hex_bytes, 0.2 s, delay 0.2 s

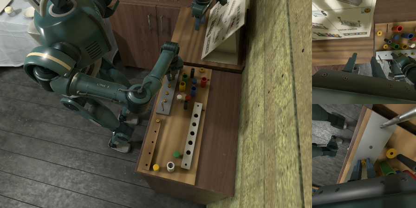R 18 875 641, 0 100 0, 92 0 39, 14. L 160 686 807, 0 100 -1, -51 -1 -86, 42. Base. Camera 917, -6 87 49, 100 7 0

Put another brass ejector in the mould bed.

800800800800800800BB58008008008008008009E9800800800
